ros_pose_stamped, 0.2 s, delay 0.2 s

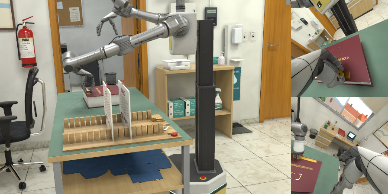R 557 76 1284, 0 0 -100, 100 0 0, 104, tips 9 -10 133, 25 112 135, 7 113 135, -11 113 131. L 657 344 947, 0 -1 -100, 67 74 -1, 16, tips 16 -34 134, 26 -64 135, 7 -68 135, -11 -44 65. Base. Camera 211 2231 1333, 5 -97 -23, -100 -4 -3
right_pose: {position: {x: 0.5569, y: 0.0761, z: 1.2835}, orientation: {x: 0.707, y: 0.707, z: -0.001, w: 0.000}}
right_gripper: {position: 0.1037}
right_thumb: {thumb_x: 0.0088, thumb_y: -0.0100, thumb_z: 0.1331}
right_index: {index_x: 0.0249, index_y: 0.1122, index_z: 0.1349}
right_middle: {middle_x: 0.0065, middle_y: 0.1127, middle_z: 0.1353}
right_ring: {ring_x: -0.0114, ring_y: 0.1131, ring_z: 0.1313}
left_pose: {position: {x: 0.6573, y: 0.3443, z: 0.9466}, orientation: {x: 0.360, y: 0.933, z: -0.005, w: 0.003}}
left_gripper: {position: 0.0161}
left_thumb: {thumb_x: 0.0158, thumb_y: -0.0336, thumb_z: 0.1341}
left_index: {index_x: 0.0260, index_y: -0.0641, index_z: 0.1351}
left_middle: {middle_x: 0.0071, middle_y: -0.0677, middle_z: 0.1354}
left_ring: {ring_x: -0.0111, ring_y: -0.0441, ring_z: 0.0653}
base: {forward: 0.0000, left: 0.0000, turn_left: 0.000}

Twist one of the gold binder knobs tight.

right_pose: {position: {x: 0.5573, y: 0.0760, z: 1.2833}, orientation: {x: 0.707, y: 0.707, z: -0.001, w: 0.000}}
left_pose: {position: {x: 0.6597, y: 0.3432, z: 0.9479}, orientation: {x: 0.727, y: 0.687, z: 0.001, w: -0.002}}
left_gripper: {position: 0.0013}
left_thumb: {thumb_x: 0.0158, thumb_y: -0.0437, thumb_z: 0.1310}
left_index: {index_x: 0.0250, index_y: -0.0591, index_z: 0.1341}
left_middle: {middle_x: 0.0070, middle_y: -0.0618, middle_z: 0.1333}
left_ring: {ring_x: -0.0111, ring_y: -0.0456, ring_z: 0.0612}
base: {forward: 0.0000, left: 0.0000, turn_left: 0.001}
